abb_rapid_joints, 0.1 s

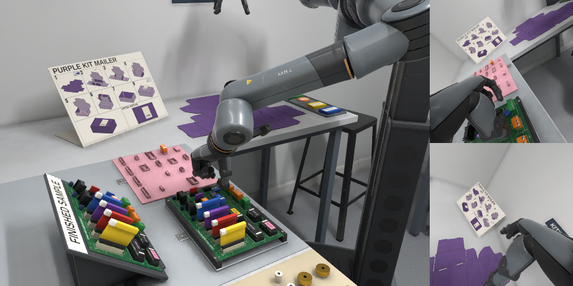R joints 50 74 -17 116 -109 93 -136, 507 -196 1239, 0 0 -100, 100 0 0, 96, tips 17 -13 122, 29 106 123, 6 107 125, -18 107 121. L joints -35 82 7 104 116 -41 -56, 375 484 894, -4 -6 -100, -80 60 0, 14, tips 17 -25 108, 26 -67 109, 6 -44 75, -13 -40 67. Torso joints 751. Base. Camera 159 1225 1342, 26 -88 -41, -96 -28 0
T_ROB_R: MoveAbsJ [49.8,73.9,-17.4,116.1,-109.4,93.5,-136.4], vmax, fine, tool0;
T_ROB_R: g_MoveTo 96.0;
T_ROB_R: Set_thumb [16.8,-12.7,121.9];
T_ROB_R: Set_index [29.1,106.0,123.5];
T_ROB_R: Set_middle [5.6,107.0,124.6];
T_ROB_R: Set_ring [-18.0,106.8,121.1];
T_ROB_L: MoveAbsJ [-35.2,82.5,6.8,103.7,116.1,-40.6,-55.5], vmax, fine, tool0;
T_ROB_L: g_MoveTo 13.7;
T_ROB_L: Set_thumb [17.4,-25.4,107.5];
T_ROB_L: Set_index [25.8,-67.3,108.6];
T_ROB_L: Set_middle [5.6,-43.9,74.7];
T_ROB_L: Set_ring [-13.1,-40.2,66.8];
Set_torso [751.5];
Set_base [0.0,0.0,0.0];

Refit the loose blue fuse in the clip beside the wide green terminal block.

T_ROB_R: MoveAbsJ [48.8,74.0,-17.5,116.6,-109.8,92.7,-136.1], vmax, fine, tool0;
T_ROB_L: MoveAbsJ [-31.1,80.8,1.9,101.2,115.3,-40.8,-57.0], vmax, fine, tool0;
T_ROB_L: g_MoveTo 13.9;
T_ROB_L: Set_thumb [17.4,-25.3,107.6];
T_ROB_L: Set_index [25.8,-67.5,108.7];
T_ROB_L: Set_middle [5.6,-44.3,74.6];
T_ROB_L: Set_ring [-13.2,-40.7,67.1];
Set_torso [758.3];
